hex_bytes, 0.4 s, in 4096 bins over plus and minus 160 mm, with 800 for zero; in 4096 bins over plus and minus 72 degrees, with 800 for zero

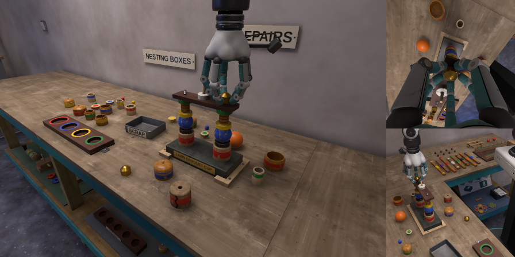R 80 167 507, 1 100 0, -95 1 -31, 34, tips 0 -25 147, 24 -8 146, 15 20 147, -15 20 147, -24 -8 147. Base. Camera 387, 0 45 89, 100 1 0

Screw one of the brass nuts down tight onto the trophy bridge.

8008008007FD7FB7B0CA080080D8007F38078007F47F480080080080080780D800800800800
